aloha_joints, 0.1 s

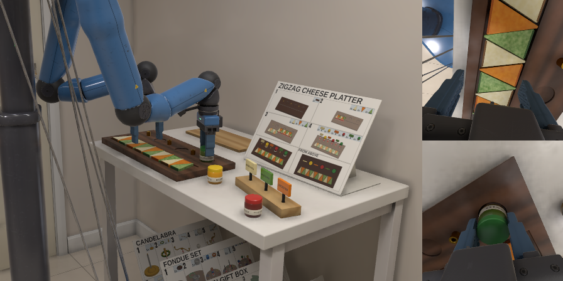R joints -33 14 90 0 -104 33, 449 20 57, 0 0 -100, 0 -100 0, 45. L joints -16 -23 131 0 -107 126, 277 159 74, 0 0 -100, 94 34 0, 85. Torso joints 782. Base. Camera -23 -1486 520, 30 92 -26, 95 -30 2
[-0.278, -0.410, 2.283, 0.002, -1.868, 2.198, 0.90, -0.569, 0.237, 1.571, 0.001, -1.809, 0.569, 0.48, 0.782, 0.000, 0.000, 0.000]

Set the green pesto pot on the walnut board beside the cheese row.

[-0.006, -0.375, 2.262, -0.003, -1.882, 1.924, 0.90, -0.567, 0.237, 1.565, 0.001, -1.804, 0.568, 0.70, 0.782, 0.000, 0.000, 0.000]
